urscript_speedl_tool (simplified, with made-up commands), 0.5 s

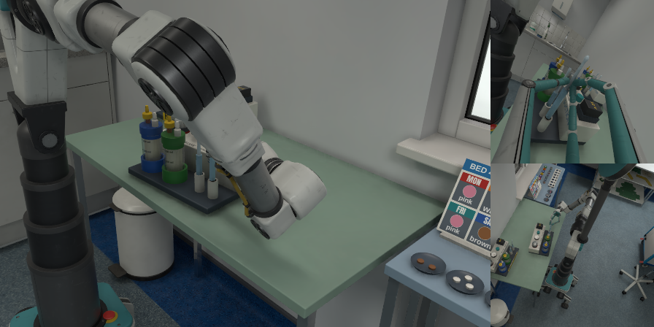R -54 413 994, -56 -1 83, 83 -2 56, 4, tips 0 -12 199, 5 4 198, -5 4 198. Base. Camera 1394, 1 44 90, 100 -3 0

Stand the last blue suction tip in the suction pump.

speedl(in_tool([-0.007, -0.001, 0.000, 0.00, 0.00, 0.00]), a=5)
rq_move(255)
set_thumb([0.000, 0.000, 0.000])
set_index([0.000, 0.000, 0.000])
set_middle([0.000, 0.000, 0.000])
set_base([0.000, 0.000, 0.000])
